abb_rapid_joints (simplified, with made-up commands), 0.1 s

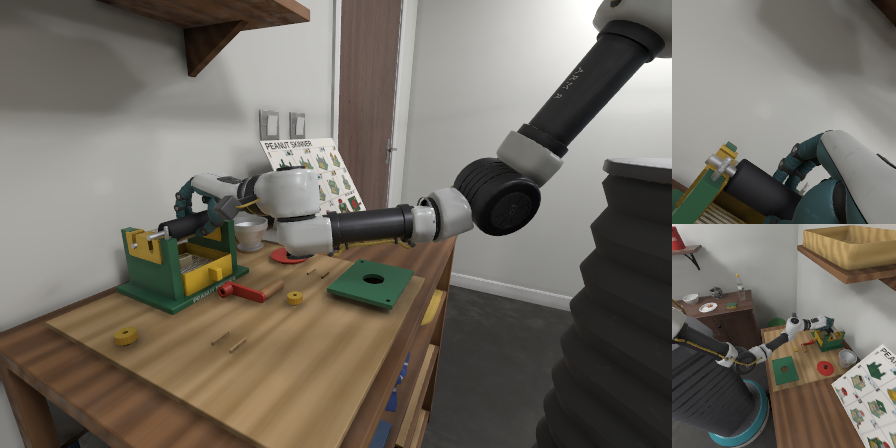R joints 18 17 65 -63 -33 84, 609 -459 135, 51 -44 -74, 57 -47 67, 29, tips 14 24 124, 23 68 125, 6 68 125, -10 43 56, -22 42 51. Torso joints 448. Base. Camera 488 129 303, -23 -93 -29, -97 23 2
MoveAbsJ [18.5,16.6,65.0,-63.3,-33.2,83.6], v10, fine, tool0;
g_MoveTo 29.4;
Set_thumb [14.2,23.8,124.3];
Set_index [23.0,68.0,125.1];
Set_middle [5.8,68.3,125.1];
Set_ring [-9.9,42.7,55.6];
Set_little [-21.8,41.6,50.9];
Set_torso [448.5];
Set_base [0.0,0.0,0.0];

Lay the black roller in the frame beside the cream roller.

MoveAbsJ [18.4,16.6,63.2,-66.0,-32.4,86.7], v150, fine, tool0;
g_MoveTo 14.5;
Set_thumb [15.3,44.3,118.4];
Set_index [22.7,58.0,122.6];
Set_middle [5.4,58.3,121.2];
Set_ring [-10.1,42.6,55.7];
Set_little [-21.3,41.1,51.3];
